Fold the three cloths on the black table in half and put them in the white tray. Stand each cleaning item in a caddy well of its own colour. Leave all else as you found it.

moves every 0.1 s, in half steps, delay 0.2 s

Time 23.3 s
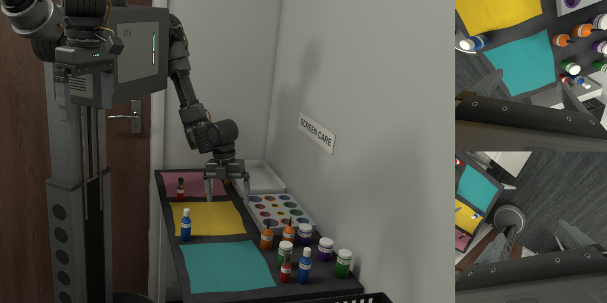C520 R437559458500600500461500408110e376472463 L513649552514599494596484476110e485619624

L488524516502462512500e486506500
L488520514503466510500e488504502
L489518511503472508500
L493512509501478506500
L495510507501484506500
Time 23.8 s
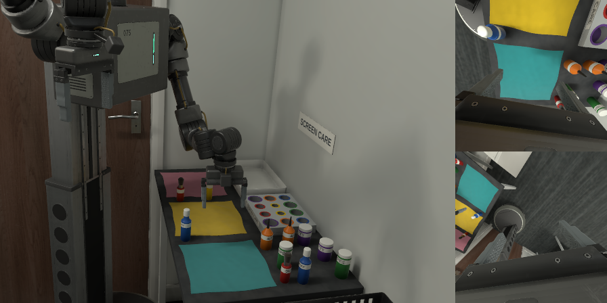C520 R437559458500600500461500408110e376472463 L509656557503600499599497514110e480621625

L495506505503490504500
hold
L500500500500500500500
hold
hold
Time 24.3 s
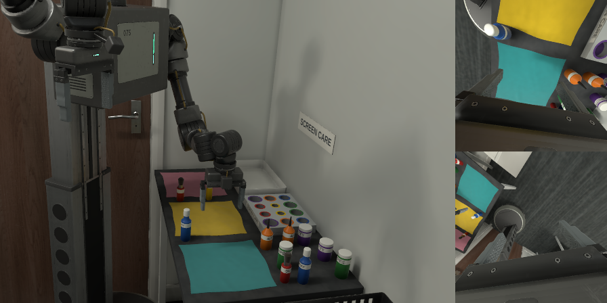C520 R437559458500600500461500408110e376472463 L508658558500600500597500524110e479621625

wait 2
R504502497500496498500
R509508495501492494500
R517512492503488490500
R524516487502482486500
R530522482500476482500
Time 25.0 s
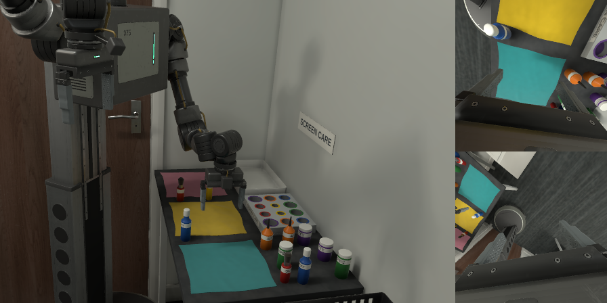C520 R438560458503600501464502407110e375473462 L508658558500600500597500524110e479621625

R536524479499474478500
R544528478497470474500e483560464
R549532475494466473500e483570460
R555534473494464469500e483580460
R559536470489466465500e483588462
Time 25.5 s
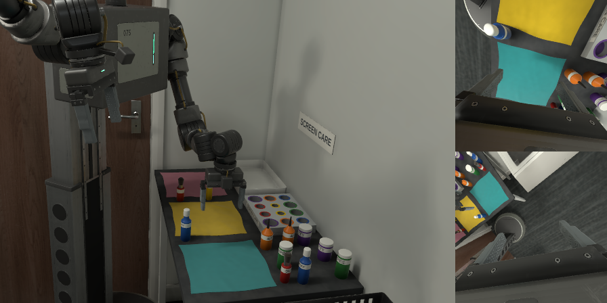C520 R448567452522598503489505401110e371484455 L508658558500600500597500524110e479621625

R565540469485464464500e483596462
R566542467481466462500e487606465
R568546467477468463500e490616469
R570546467473470463500e495624474
R570552467467474464500e502632482
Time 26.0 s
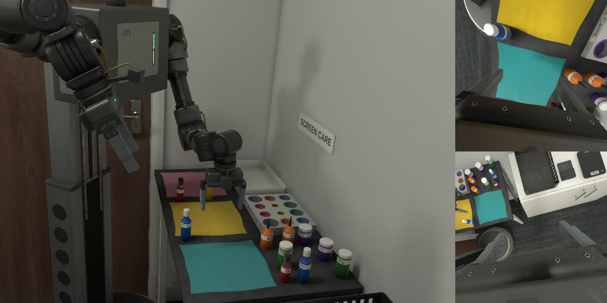C520 R464577444551586503522491403110e368508445 L508658558500600500597500524110e479621625

R570552467463478467500e511636490
R572554468462484471500e518636498 Le498502500
R570560468460488475500e521636507
R565560473459492481500e531634518
R558568480458496489500e536632526
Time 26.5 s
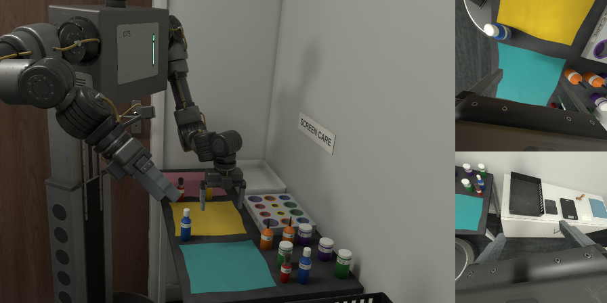C520 R483592434574567492534453418110e369544441 L508658558500600500597500524110e479622625

R555572489459498495500e541628535
R552580497460500501500e548626546
R549584508463500509500e551620554
R545584518468500514500e556608559
R542582527472500520500e559600565
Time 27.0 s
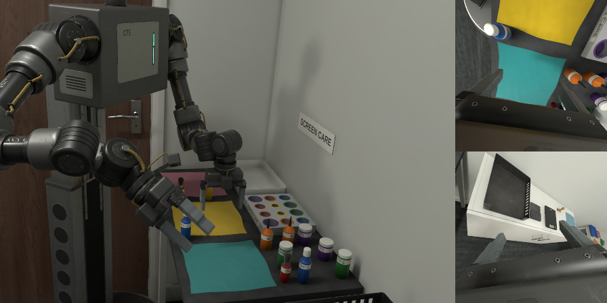C520 R498612430578557473535426443110e380578448 L508658558500600500597500524110e479621625

R536576526475502523500e562590569
R531568522479504525500e563578568
R525564521484504528500e563566568
R519560524488504532500e563554566
R516558532494502531500e561546565
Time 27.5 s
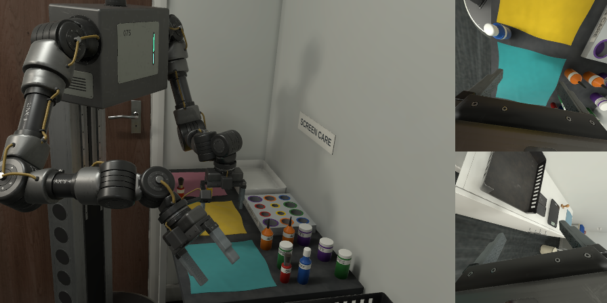C520 R508632436565564459550423460110e396603465 L508658558500600500597500524110e479621625

R513554539498500531500e556538561
R510546543500496530500e552528556
R508540545502494528500e545522551
R506536544503494524500e538516545
R506530542505494520500e533512538
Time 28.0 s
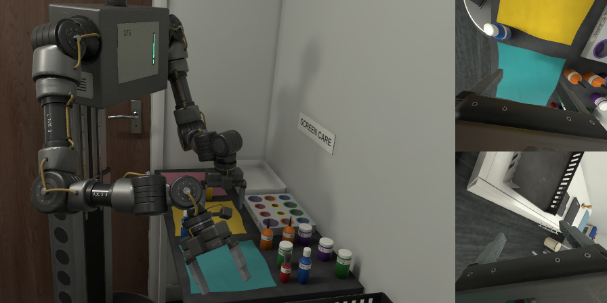C520 R512647446545579458571440463110e412615482 L508658558500600500597500524110e479621625

R505522536504494516500e526508529
R503516526504494512500e521506521
R500510518503496508500e514504514
Re507502507
R500500502
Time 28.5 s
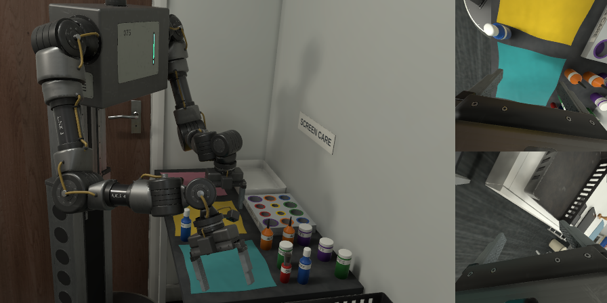C520 R513654455534586463581453466110e420618491 L508658558500600500597500524110e479621625

hold
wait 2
R501500508500498502460 L500500500500500500460
R500502516501494506460 L500500500500500500460
R501504526503492506460 L500502500500500500460
R505506536505490507500 L500502502500500500462
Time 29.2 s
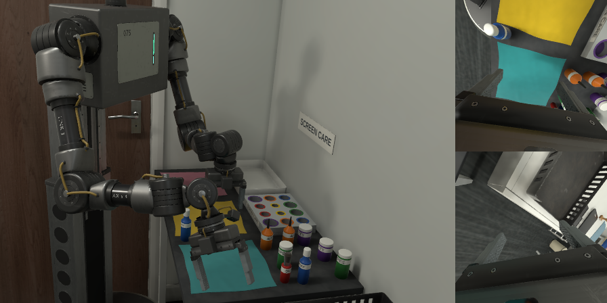C520 R513654456534587464582454466110e421619492 L508658558500600500597500524108e479621625

R504506544505486509460 L498504502
R505508552506484511500
R506510558506482513500 L500504500
R506508560506482513500 L500504500
R506508558508482513500 L500506500
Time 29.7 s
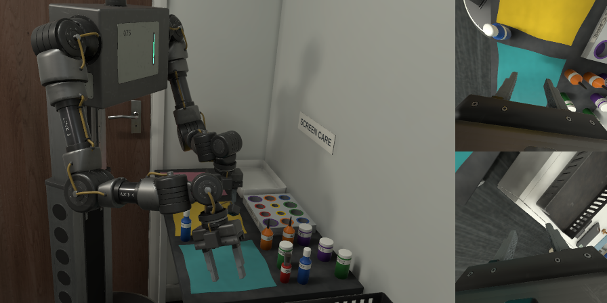C520 R514656466530591471589462474055e425620499 L508659558500600500597500524055e478622625

R506510560508482513500 L500506500
R506510562506482513500 L500504500
R504508562506480515500 L500504500
R504508560508480515500 L500504500
R504510560508482513500 L500504500
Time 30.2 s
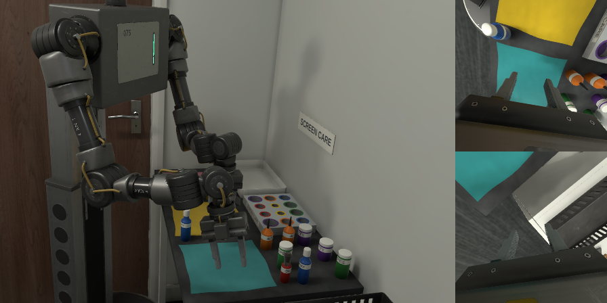C520 R516658482523595481596475488055e432621510 L508660558500600500597500524055e478622624

R504510560508482513500 L500504500
R504508560506482513500 L500504500
R504508560506482513500 L500504500
R504508560508482513500 L500504500
R503508556508482513500 L500504502
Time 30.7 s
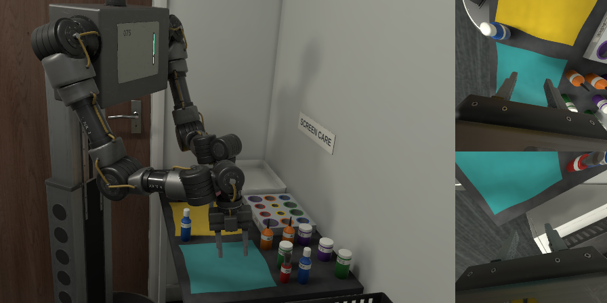C520 R517661498513599491599488504055e439620520 L508662558500600500597500524055e477622624

R505506550506484511500 L500504502
R504504542505486509500 L500504500
R502504534505488507500
R501504526503492506500 L500502500
R500502516503496504500 L500502500
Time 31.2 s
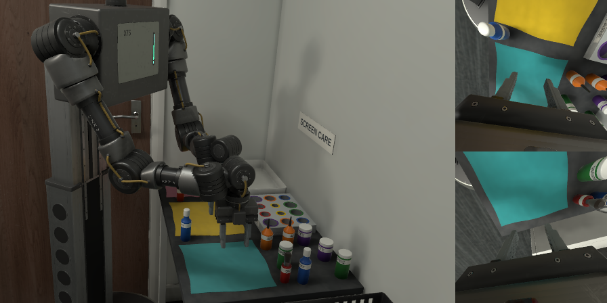C520 R518663513503600498598498519055e445618527 L508663558500600500597500524055e477622624

R499500508500498502500
hold
hold
R500500500
R500502500
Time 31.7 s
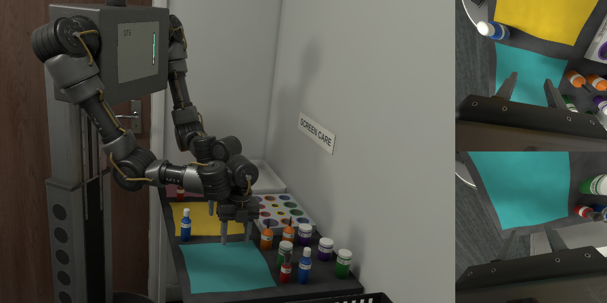C520 R519663517500600499597500524055e446617529 L508663558500600500597500524055e476622624

R500508500e498508498 L500508500e500508502
R500522500e498524500 L500524500e500522502
R500538500e500538500 L500538500e498538500
R500550500e500544498 L500548500e496544501
R500556500e497544494 L500554500e494546501
R500548500e497544496 L500548500e498544500
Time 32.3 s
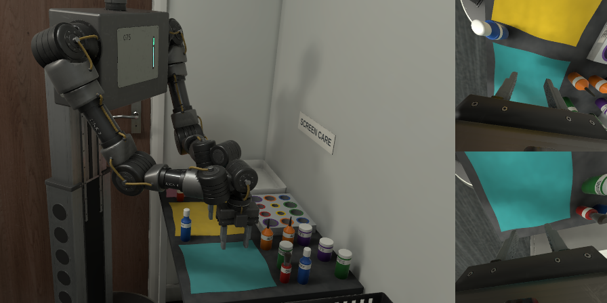C520 R518668517500600499597500524055e446621529 L508668558500600500597500524055e476627624

R500542500e500542500 L500542500e500542500
R500540500e500542502 L500540500e500542502
R500540500e500542502 L500542500e500542502
R500540500e500542502 L500542500e500542500
R500534500e501542504 L500534500e504540501
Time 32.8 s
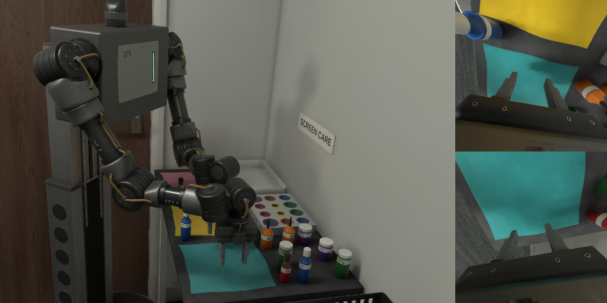C520 R519681517500600499597500524055e446633528 L508681558500600500597500524055e475638624

R500522500e501534506 L498520500e508534503
L500506500
hold
hold
hold
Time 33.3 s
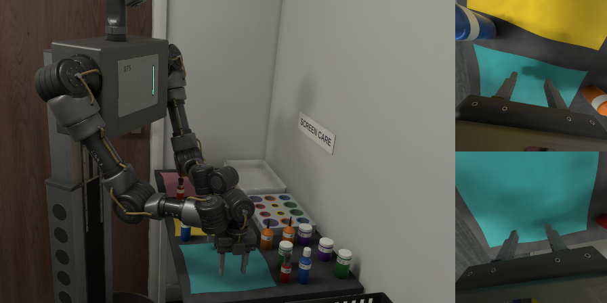C520 R519688517500600499597500524055e446642529 L508688558500600500597500524055e477647624

hold
R500508500 L500508500
R502514500502500500500 L502516500
R502518500 L502520500
R502520498 L502522500
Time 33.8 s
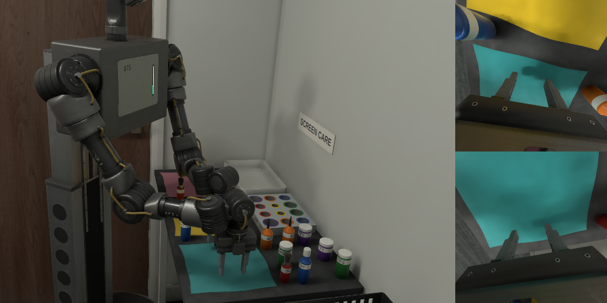C520 R519689517500600499597500524055e446642529 L508688558500600500597500524055e476647624

R502520500 L502520500
R502514500 L502516498
R502508500
hold
hold
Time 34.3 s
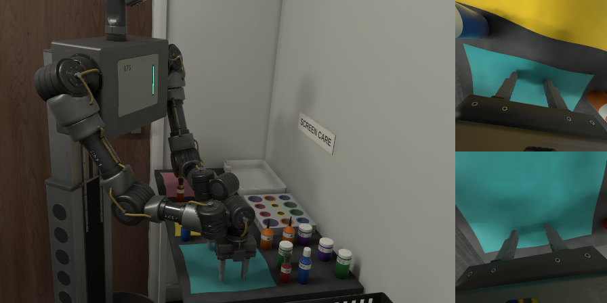C520 R519694517500600500597500524055e446642526 L509694558500600500597500524055e473648623

hold
R500502500 L502504500
R500504500 L502506500
R500506500 L500506500
R500506500 L498506502
R500506500 L498506502
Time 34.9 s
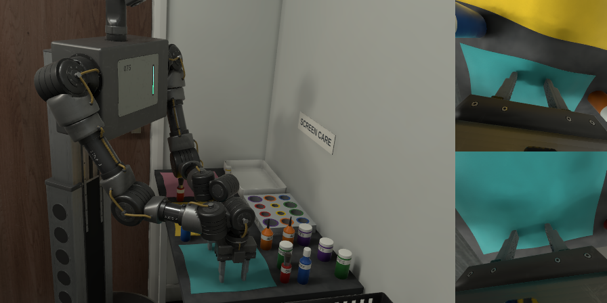C520 R519694516500600500597500524055e446642525 L509695558500600500597500524055e473648623

R500506500 L498508502
hold
hold
R500506500500498500496 L498508502500500500495
hold
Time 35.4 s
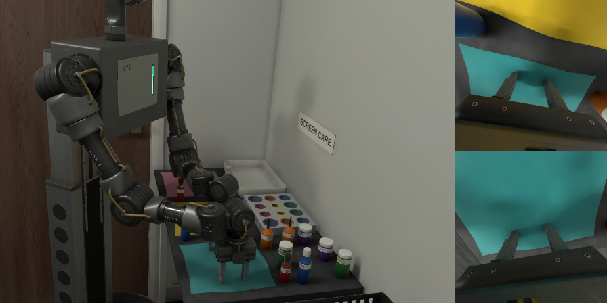C520 R519695516500600500597500524055e446642525 L509695558500600500597500524055e473648623

hold
L500508502
R500506500500500502495 L502508502502500500495
hold
hold
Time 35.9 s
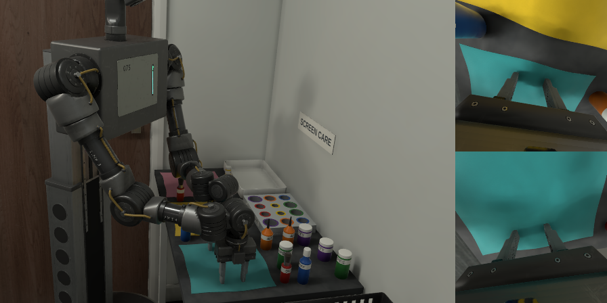C520 R519695516500600500597500524048e446642525 L509695558500600499597500524048e472648623

hold
R500506500500500500496 L502508502500500500495
hold
hold
L500508502
